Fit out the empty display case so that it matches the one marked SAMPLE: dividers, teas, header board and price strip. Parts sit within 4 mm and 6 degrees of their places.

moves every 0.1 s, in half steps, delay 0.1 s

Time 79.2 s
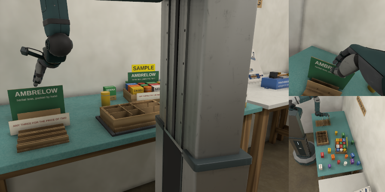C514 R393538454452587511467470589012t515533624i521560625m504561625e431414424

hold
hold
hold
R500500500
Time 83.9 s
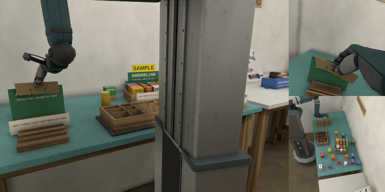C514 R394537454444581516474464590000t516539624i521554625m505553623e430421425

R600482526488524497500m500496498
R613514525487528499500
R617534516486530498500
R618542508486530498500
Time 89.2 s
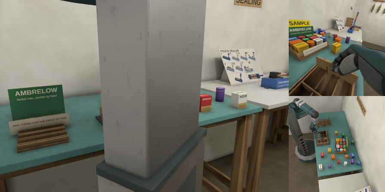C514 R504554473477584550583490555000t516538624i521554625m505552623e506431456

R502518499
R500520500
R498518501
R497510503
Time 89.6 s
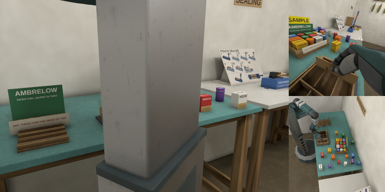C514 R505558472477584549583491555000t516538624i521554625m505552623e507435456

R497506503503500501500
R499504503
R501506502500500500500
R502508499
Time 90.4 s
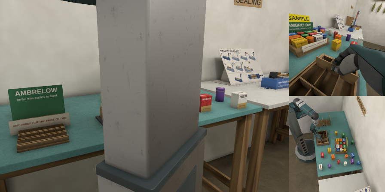C514 R504561473477584550583490555000t516538624i521554625m505552623e506438456

hold
R500516500497500499500
R500532500
R500534500
R499526498
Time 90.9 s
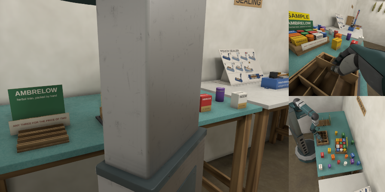C514 R505564473477584549583491556000t516538624i521554625m505552623e506441455

R499514498
hold
hold
R500500500t500503499i500499499m500499499
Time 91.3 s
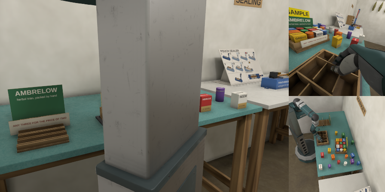C514 R504568472477584549583491556000t516538624i521554625m505552623e506445455

Rt500501500i500499500m500499500
Rt500499500i500501500m500501500
Rt500497500i500503500m500503500
Rt500495500i500505500m500505500
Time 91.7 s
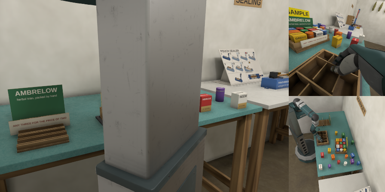C514 R505568472477584549583491556001t516537624i521554625m505552623e506445455

Rt500483500i500518500m500517501
Rt500476500i500526500m500526502
Rt499480500m500522502
Ri500512500m500514501
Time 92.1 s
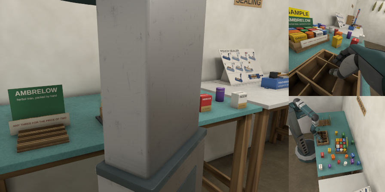C514 R505568472477584549583491556032t516523625i521571625m505569624e506445455

hold
Rt500498500m499503500
R501500502500500500500m499503500
hold
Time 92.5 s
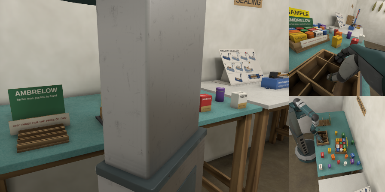C514 R505568472477584549583491556056t515511624i521583625m505582625e506445455

hold
R500500500
Rm500502501
R500494500
R500474500
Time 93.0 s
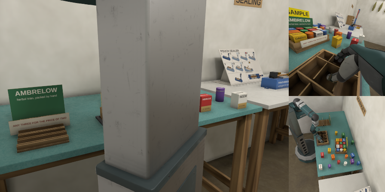C514 R505568472477584549583491556058t515511624i521583625m504584625e506444455

R498454510499496498500m500499500
R483456548490482491500
R470470593482466484500
R462476620479458481500
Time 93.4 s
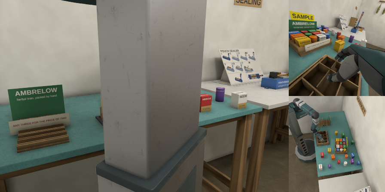C514 R503560479476587543577490563058t515511624i521583625m504583626e505435457

R457478624478456479500
R454478622478456479500
R446480620481456480500
R440484616481456480500
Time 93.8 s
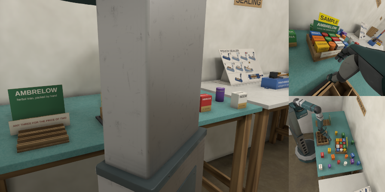C514 R494556504480596521552492585057t515511624i521583625m504583626e493422460

R436488611483458479500
R440490599486462482500
R446492583487468486500
R458494561491476489500
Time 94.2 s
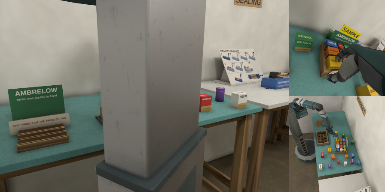C514 R482554525490599505524497597057t515511624i521583625m504583626e482421461

R471496540495484493500
R484498520498492496500
hold
hold
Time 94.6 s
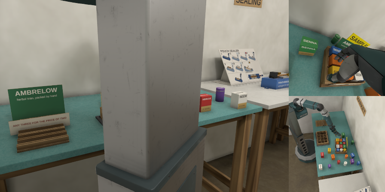C514 R477553533494600500513500599057t515511624i521583625m504583626e478423462

hold
B498500504
B492500517
B485500535
R499498498 B478499552
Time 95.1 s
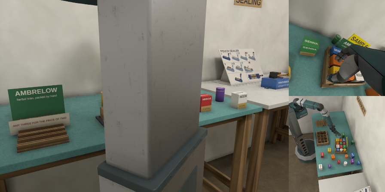C514 R475554532494600500512500599057t515511624i521583625m504583626e477423461

B473498563
B471498566
R500500500 B473498561
B477499551
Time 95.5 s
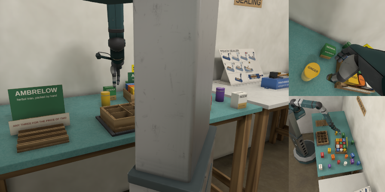C514 R457553523494600500495500600057t515511624i521583625m504583626e471423454

B484499536
R500502502 B492500518
hold
R500502502
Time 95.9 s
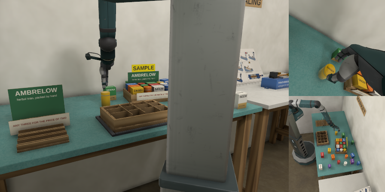C514 R446553515494600499483500599057t515511624i521583625m504583626e468423448

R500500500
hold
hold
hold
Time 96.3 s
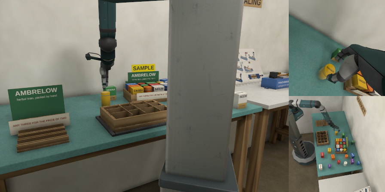C514 R447554515494600499484500599057t515511624i521583625m504583626e468423448

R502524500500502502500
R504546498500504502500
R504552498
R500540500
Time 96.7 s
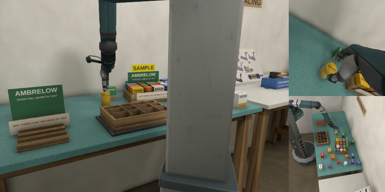C514 R447558515493600499485500599057t515511624i521583625m504583626e468428449

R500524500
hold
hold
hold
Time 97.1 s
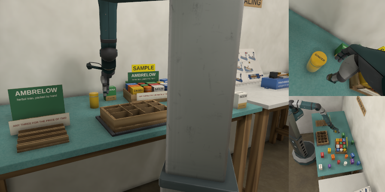C514 R447564515493600499485500599057t515511624i521583625m504583626e468433449

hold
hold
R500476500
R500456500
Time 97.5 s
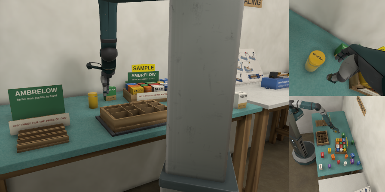C514 R447564515493600499485500599057t515511624i521583625m504583626e468433449

R500450500
R500460498
R498476500
hold
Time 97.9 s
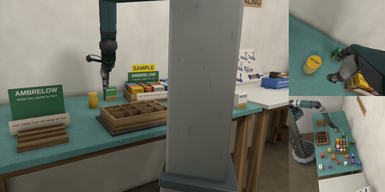C514 R447555515493600499485500599057t515511624i521583625m504583626e468424448

hold
hold
R481502490498500502500
R458506482498498504500
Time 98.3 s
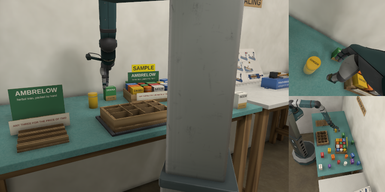C514 R447554515493600499485500599057t515511624i521583625m504583626e468423448

R433510473499496506500
R425514469499494506500
R447528477
R479540490
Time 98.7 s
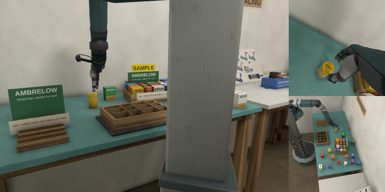C514 R433556510489599497482501598057t515511624i521583625m504583626e461425446

R496538498500500502500
R500528500
R500514500
R500504500
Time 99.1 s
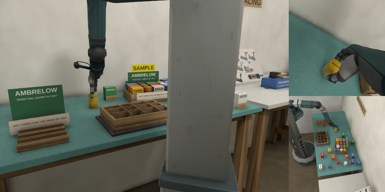C514 R432564509488599497482501598057t515511624i521583625m504583626e460432446

R500500500
hold
Rt500506500i500494500m500494500
Rt500502500i500499500m500499499
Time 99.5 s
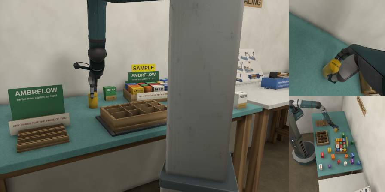C514 R432564509488599497482500598057t515511624i521583625m504583626e460433446

Rt500506500i500496500m500498499
Ri500495500m500495500
Rt500504500i500495500m500495500
Rt500504500i500495500m500495500
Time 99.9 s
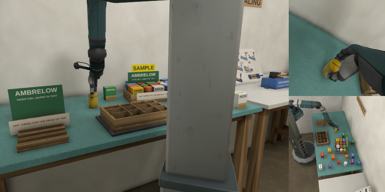C514 R432564509488599498482500598046t515517624i521577625m504578625e460432446

Rt500504500i500495500m500495500
Rt500500499i500499500m500500501
Rt500504499i500498499m500500499
Rt500508499i500496499m500499499
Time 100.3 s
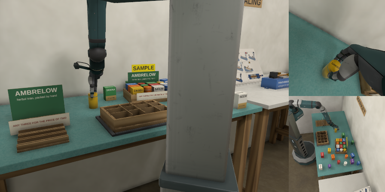C514 R432564509488599498482500598043t515517624i521574626m504575626e460432446

R500496500
R500472500i500495500m500497500
R500442500t501507499
R498408500i499494499
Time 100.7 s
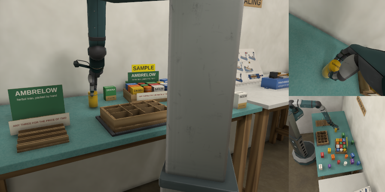C514 R432560509488599498482500598041t515519624i521574625m504575625e460430446

R491386495500498500500t501508499
R466386477500492500500
R440400460500486500500
R429420453498484498500
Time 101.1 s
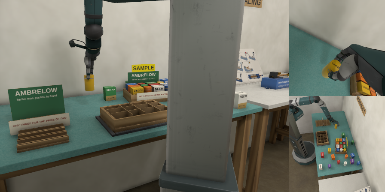C514 R428538506488599498479500598040t515519624i521574625m504574625e459410443

R431436455498486498500
R446454465498488500500
R463468476500492500500
R481484488
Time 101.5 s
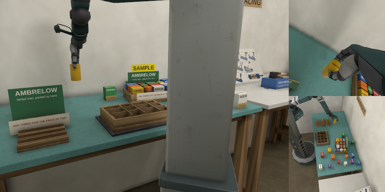C514 R416526498489599496469500595040t515519624i521574625m504574625e454397436

R491494495
R496500498498500500500
R498500500
hold
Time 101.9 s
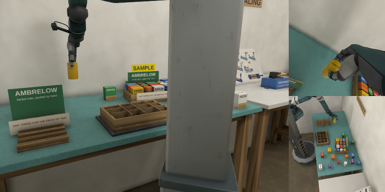C514 R414524497489599496469501595040t515519624i521574625m504574625e453396434

hold
B495500507
B486500519
R502498498 B475499534
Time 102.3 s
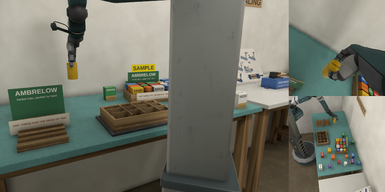C514 R413525496489599495468501595040t515519624i521574625m504574625e453396434

R504496496 B465498548
B457498559
B451497566
R500500500 B447496573
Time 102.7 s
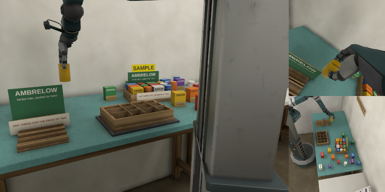C514 R410524478490599494454501589040t515519624i521574625m504574625e457396424

B444496577
B442496577
B443496575
B447496572
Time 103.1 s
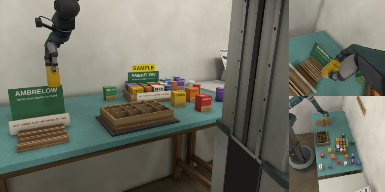C514 R410524451491599492436501577040t515519624i521574625m504574625e467396409

B452497565
B459497554
B467498543
R499500502 B476498531
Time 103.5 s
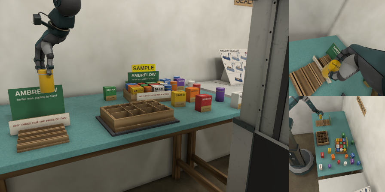C514 R414524428493599490423501563040t515519624i521574625m504574625e479396397

B487499516
R499502502 B493499502
R497502501 B491499486
B480500470
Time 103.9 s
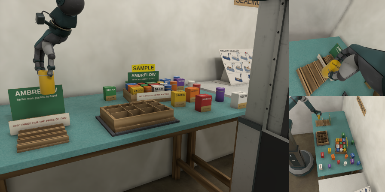C514 R417524425493599490420501560040t515519624i521574625m504574625e484396395

R505496503 B469500453
R509496505 B459501439
R505498503 B453502430
R500500500 B449503423
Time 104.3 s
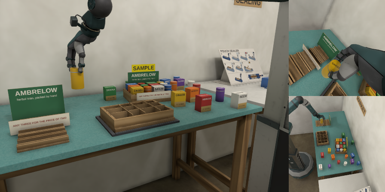C514 R440524449492599491429501571040t515519624i521574625m504574625e499396407

R500498500 B449503423
B451503426
B457503435
B465502446
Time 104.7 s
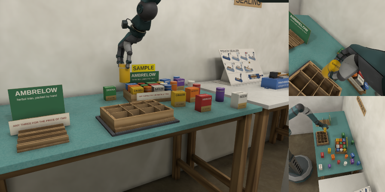C514 R481524478490599493445501584040t515519624i521574625m504574625e530396425

B475502462
R496502498 B487501479
hold
R494502498
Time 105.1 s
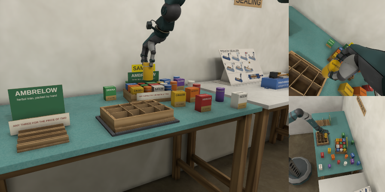C514 R501524488490599494454501589040t515519624i521574625m504574625e549396433

R496500500
hold
hold
hold
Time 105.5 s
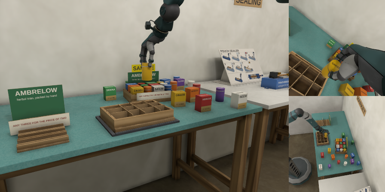C514 R500524488490599494453501588040t515519624i521574625m504574625e548396432

hold
hold
hold
R504520500
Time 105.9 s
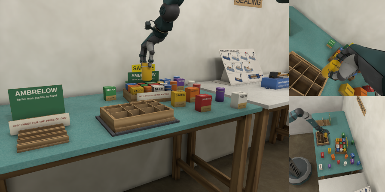C514 R500524488490599494453501588040t515519624i521574625m504574625e548396432

R506544500
R510568503500500498500
R514580505
R516578503500502498500
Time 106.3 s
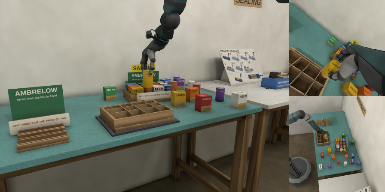C514 R501535488491599494453501588040t515519624i521574625m504574625e547402435

R512564503
R506544500
R504528500
R502512500
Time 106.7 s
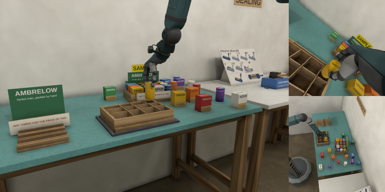C514 R503547488491599494454502589040t515519624i521574625m504574625e546414438

hold
hold
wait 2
R500504500502500500500
R500522500
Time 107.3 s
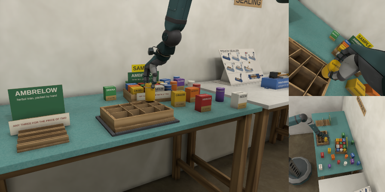C514 R503548488491599494454501589040t515519624i521574625m504574625e546415438

R500542500
R500554500
R500552500
R500542500
